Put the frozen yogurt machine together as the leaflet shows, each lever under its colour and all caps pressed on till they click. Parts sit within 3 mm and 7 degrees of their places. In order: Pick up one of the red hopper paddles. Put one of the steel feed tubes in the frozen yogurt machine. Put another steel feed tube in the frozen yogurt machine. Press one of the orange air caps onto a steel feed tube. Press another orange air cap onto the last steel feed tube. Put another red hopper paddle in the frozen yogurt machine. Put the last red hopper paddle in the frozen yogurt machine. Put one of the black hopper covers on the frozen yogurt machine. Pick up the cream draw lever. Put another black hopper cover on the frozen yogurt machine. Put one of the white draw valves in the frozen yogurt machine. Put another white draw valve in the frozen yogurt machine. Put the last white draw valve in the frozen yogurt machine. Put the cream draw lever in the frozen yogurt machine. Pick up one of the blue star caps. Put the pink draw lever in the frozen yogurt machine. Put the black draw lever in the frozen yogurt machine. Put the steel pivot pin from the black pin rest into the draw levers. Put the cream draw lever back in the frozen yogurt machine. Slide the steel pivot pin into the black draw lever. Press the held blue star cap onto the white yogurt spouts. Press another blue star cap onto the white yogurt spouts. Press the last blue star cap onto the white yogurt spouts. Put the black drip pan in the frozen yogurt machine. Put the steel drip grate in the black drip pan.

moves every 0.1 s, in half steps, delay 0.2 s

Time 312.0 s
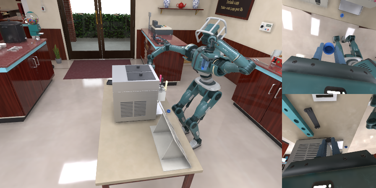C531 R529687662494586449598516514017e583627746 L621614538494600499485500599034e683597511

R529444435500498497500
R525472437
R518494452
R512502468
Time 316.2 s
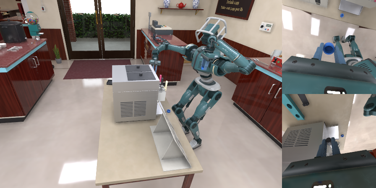C531 R539671640496584446598513514017e575624738 L621614538494600499485500599034e683597511

R502500489
R502500489
R501500490
R502500489
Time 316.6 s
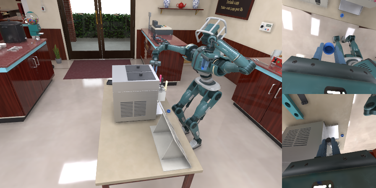C531 R540672638496584446598513514017e574625736 L621614538494600499485500599034e683597511

R502500489
R502500489
R501498490
R501498490
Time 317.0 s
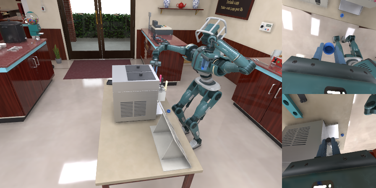C531 R540672636496584446598513514017e573625734 L621614538494600499485500599034e683597511

R502498489
R502500489
R502500489
R501500490
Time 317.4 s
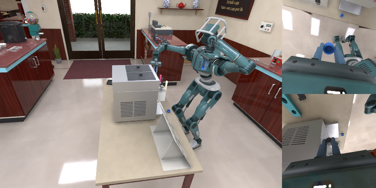C531 R540672633496584446598513514017e572624733 L621614538494600499485500599034e683597511

R501500490
R502500489
R502500489
R502498489
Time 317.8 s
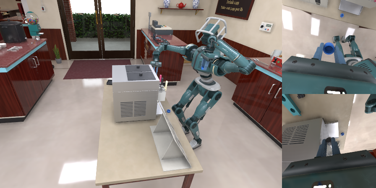C531 R541672631496584446598513514017e570624731 L621614538494600499485500599034e683597511

R502498489
R499498489
R499500489
R502500489
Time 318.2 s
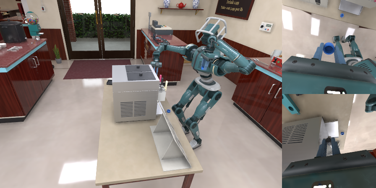C531 R541672628496584446598513514017e569624729 L621614538494600499485500599034e683597511

R502500489
R502500489
R502500489
R502500489
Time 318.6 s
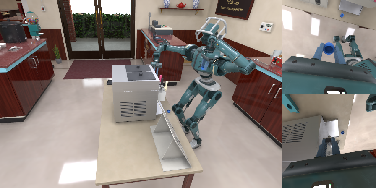C531 R541672626496584446598513514017e568624727 L621614538494600499485500599034e683597511

R501500490
R501500490
R502500489
R502498489
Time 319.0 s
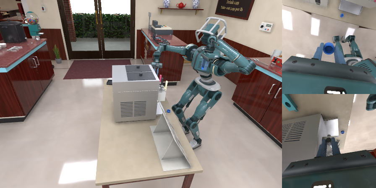C531 R542672624496584446598513514017e567624726 L621614538494600499485500599034e683597511

R501498490
R501500490
R502500489
R502500489
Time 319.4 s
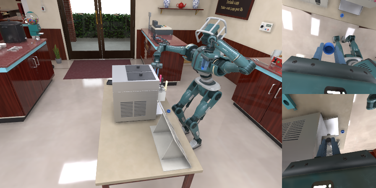C531 R542671621496584446598513514017e566624723 L621614538494600499485500599034e683597511

R502500489
R501500490
R501500490
R500498487
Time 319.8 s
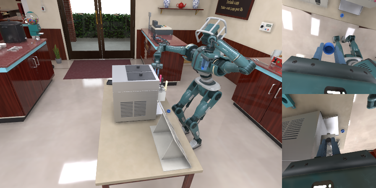C531 R543672619496584446598513514017e565624721 L621614538494600499485500599034e683597511

R500498487
R501500490
R501500490
R500500487
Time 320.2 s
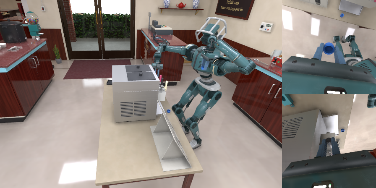C531 R543671616496584446598513514017e564624719 L621614538494600499485500599034e683597511

R500500487
R501500490
R501500490
R500500487
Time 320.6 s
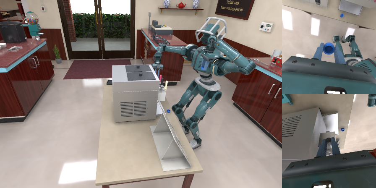C531 R543671614496584446598513514017e563624717 L621614538494600499485500599034e683597511

R500500487
R499500489
R501500490
R500500487
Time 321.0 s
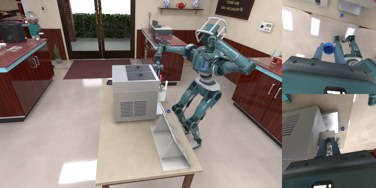C531 R544671611497584446598513514017e562624715 L621614538494600499485500599034e683597511

R500500487
R500500487
R500500487
R499500489500500500500
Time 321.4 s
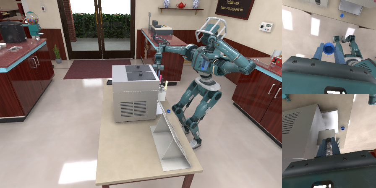C531 R544671609496584446598513514017e561624712 L621614538494600499485500599034e683597511

R501500490
R500500487
R500500487
R502500489
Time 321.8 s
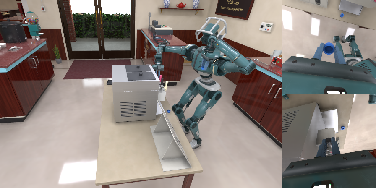C531 R545671607497585447598513514017e561624710 L621614538494600499485500599034e683597511

R500500487
R502500483
R503498479
R500500497500500500500
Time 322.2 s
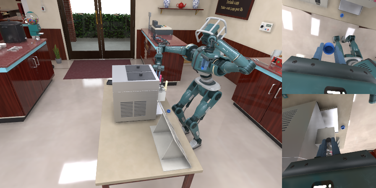C531 R545671606497585447598513514017e560624709 L621614539494600499485501599034e683597511

hold
hold
hold
hold
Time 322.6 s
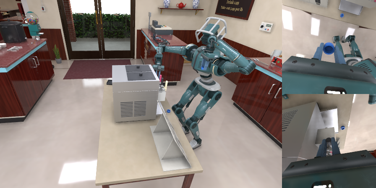C531 R545671606497585448598513514017e560624709 L621614538494600499485500599034e683597511

R500500497
R497500500
R495500503
R494500500
R494500498
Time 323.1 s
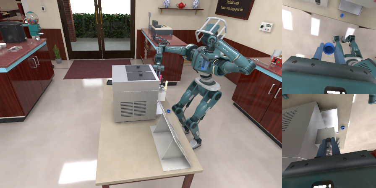C531 R545671606497585448598512515017e560624709 L621614538494600499485500599034e683597511

R495500493
R498502487
R499502483
R500500479
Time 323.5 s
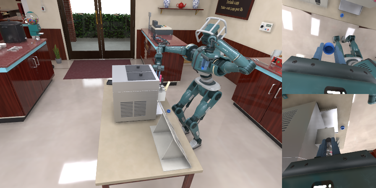C531 R545671606497585448598512515017e560624708 L621614539494600499485500599034e683597511

R500502497500500500500
hold
hold
hold
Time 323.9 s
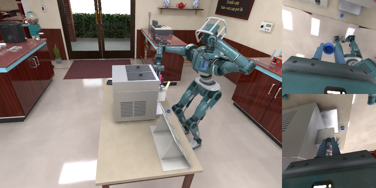C531 R545671606497586449598512515017e560624708 L621614538494600499485500599034e683597511

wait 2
R500500497
R502500501
R503500503
R503502500
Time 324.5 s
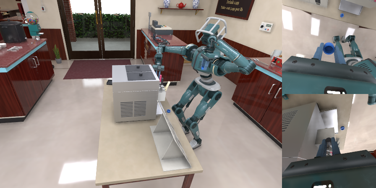C531 R545671606497586449598512515017e560624708 L621614538494600499485500599034e683597511

R502502494
R501502490
R501502490
R502502489
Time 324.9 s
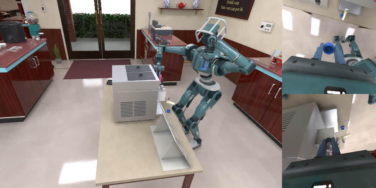C531 R545671605497586449598512514017e560624708 L621614538494600499485500599034e683597511

R500502487
R500502487
R499502489
R499502489
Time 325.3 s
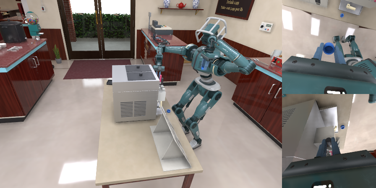C531 R545671602497586448598512515017e559624705 L621614538494600499485500599034e683597511

R499502489
R498502487
R498502487
R498502487
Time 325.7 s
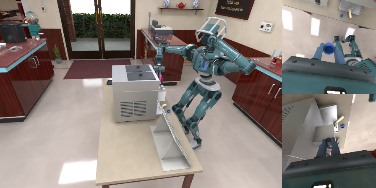C531 R546671600497586449598512515017e559624703 L621614538494600499485500599034e683597511

R498502487
R496502486
R496502486
R495502488
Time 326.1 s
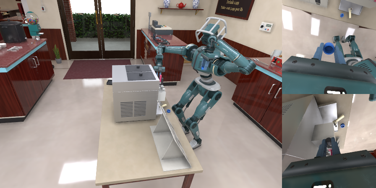C531 R546671598498586449598512515017e559624700 L621614538494600499485500599034e683597511

R495502488
R495502488
hold
R494502492
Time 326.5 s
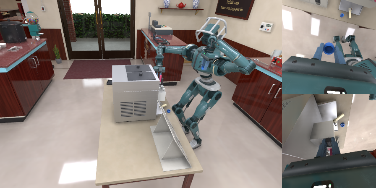C531 R547671595498586449598511515017e558624698 L621614538494600499485500599034e683597511

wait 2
R494502495
R494502498
R493502502
R492504506
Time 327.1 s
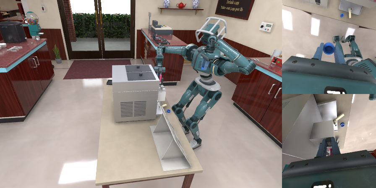C531 R547671595498586449598511515017e558624698 L621614538494600499485500599034e683597511

R492504512
R491504516499502502500
R491504513
R491504513
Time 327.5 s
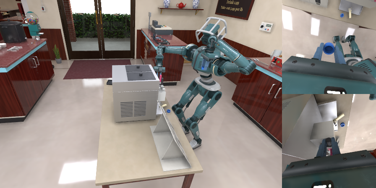C531 R546671597498585448598512515017e559625701 L621614538494600499485500599034e683597511

R491504513
R491504513
R491504513
R493504515
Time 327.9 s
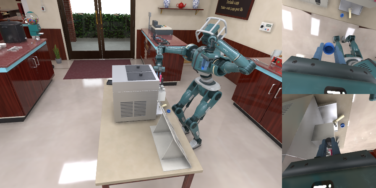C531 R546671599498585448598512515017e559625702 L621614538494600499485500599034e683597511

R491504516
R493504515500502500500
R491504513
R491504513499502502500
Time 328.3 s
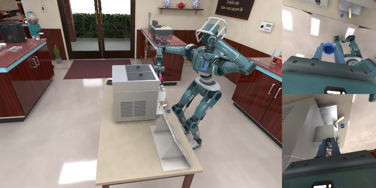C531 R546671602498585448598512515017e559625705 L621614538494600499485500599034e683597511

R491504516
R491504516
R491504513
R491504513
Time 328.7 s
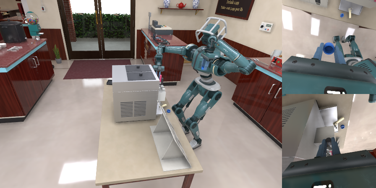C531 R545671604497585447598512515017e560626708 L621614538494600499485500599034e683597511

R491504516
R491504516
R491504513
R491504513
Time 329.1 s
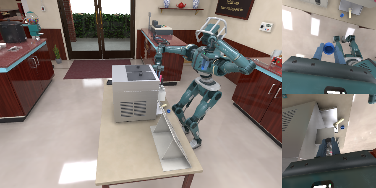C531 R545671606498585447598512515017e561626710 L621614538494600499485500599034e683597511

R491504513
R491504511
hold
hold
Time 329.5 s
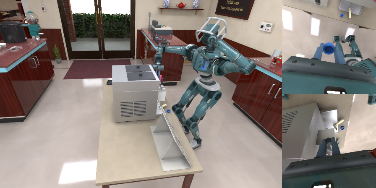C531 R544671608498585447598512515017e561626711 L621614538494600499485500599034e683597511

R499500502500500500500
hold
hold
hold
R500500500
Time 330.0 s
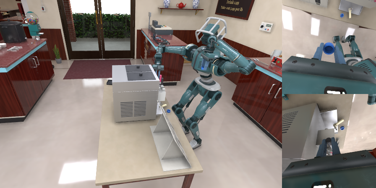C531 R544671608498585447598512515017e561626711 L621614538494600499485500599034e683597511

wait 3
R500500500500500500515
R500500500500500500512
hold
hold
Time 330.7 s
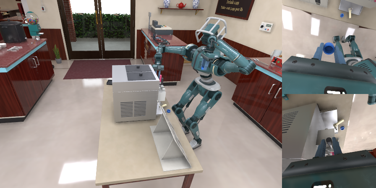C531 R544671608498585447598512515029e561626711 L621614538494600499485500599034e683597511

R500500503
R494496519500502500500
R490494536502502501500
R493496544502498501500
R499506547505494504500
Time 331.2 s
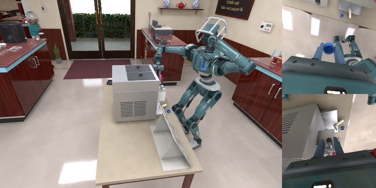C531 R544671611497585447598512514029e562626715 L621614538494600499485500599034e683597511

R508534558512486508500
R518562571518474513500
R526580583522464517500
R531584590524456518500
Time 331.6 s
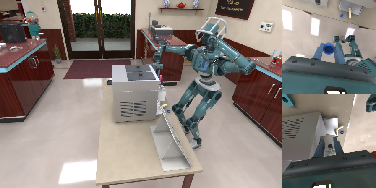C531 R544675623497588452596516523029e566628723 L621614538494600499485500599034e683597511

R533580587524450518500e527510542
R534570580522446517500e524504534
R535560573522444517500
R533554566520444517500
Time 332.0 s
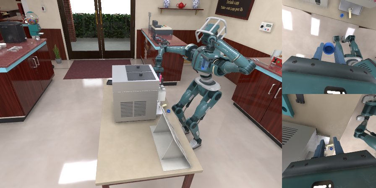C531 R551693642498594467579522557029e572630733 L621614538494600499485500599034e683597511

R530546557517442514500
R528542550518442513509
R525536545516442512500
R521532540515442513500
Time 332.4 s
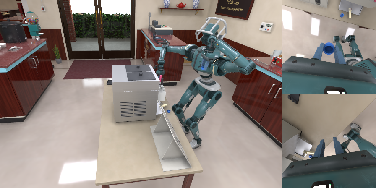C531 R558704655497598479544520588029e576632738 L621614538494600499485500599034e683597511

R517528533514440512500
R515526529515440510500e502496504
R513524525514440512500
R510522519512440510500
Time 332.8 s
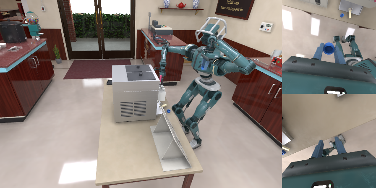C531 R562711664495599488499512599038e578632740 L621614538494600499485500599034e683597511

R507520517513442509500
R501518511515442510500
R499516507515440510500
R497516503513440509500e488498487
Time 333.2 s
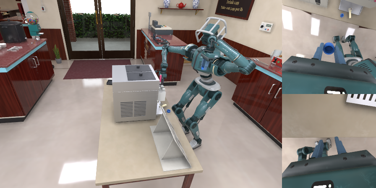C531 R564716668490599495455500589038e578633740 L621614538494600499485500599034e683597511

R494514500513440509500
R490512496514440512500
R488512492515442510500
R488512490515442510500
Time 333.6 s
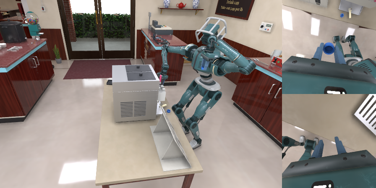C531 R563719668484599499420487559038e575633737 L621614538494600499485500599034e683597511

R486510483515440510500
R486508480515440510500e478496468
R481506476516442512500
R480506472515442513500
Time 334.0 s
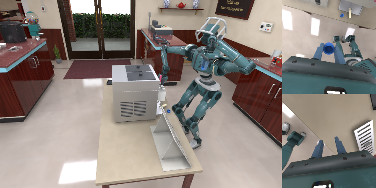C531 R560722665475597501404476516038e571633731 L621614538494600499485500599034e683597511

R482506466517442514500
R480504462517442514500
R480504456518444513500
R479502450518444516500e479508450
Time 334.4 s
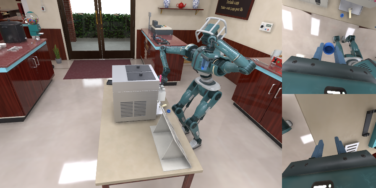C531 R556723659465594499411467470038e566634723 L621614538494600499485500599034e683597511

R479500445520444517500e479506448
R481500439520444517500
R484498433518444519500
R486496427517444520500e486506440
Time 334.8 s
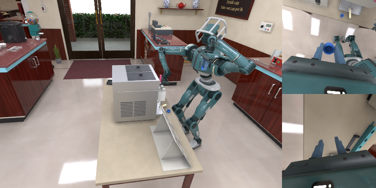C531 R552724647455589495437465431038e561634710 L621614538494600499485500599034e683597511

R489494421519444521500e490514441
R492492414519446521500
R499488404517446523500
R505484399517446526500
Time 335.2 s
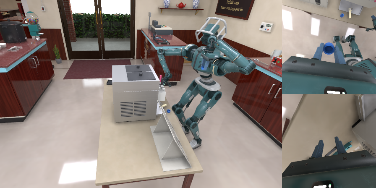C531 R549723631446583486477469408038e559636696 L621614538494600499485500599034e683597511

R512480391516448527500
R520480385515448529500
R528476382515450529500e515488400
R536474385513456527500e523486401
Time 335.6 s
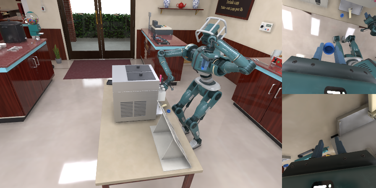C531 R551719608438574472521482404038e559634676 L621614538494600499485500599034e683597511

R538476401509464523500e525488416
R535480419506472518500
R526484446502480513500
R517490465501488508500
